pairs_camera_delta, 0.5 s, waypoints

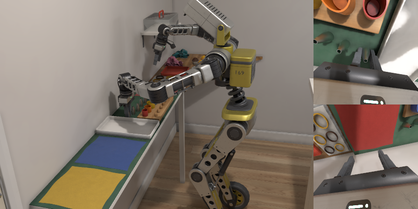R 1 -277 2309, -21 86 46, -28 40 -87, 71. L -156 57 1968, 5 91 40, -28 40 -87, 23. Base. Camera 856, -4 -91 -40

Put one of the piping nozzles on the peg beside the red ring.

R: position x=+0 y=+0 z=+0 rotation rx=+0.1 ry=+0.1 rz=-0.1 | L: position x=+4 y=-55 z=-25 grip=-3
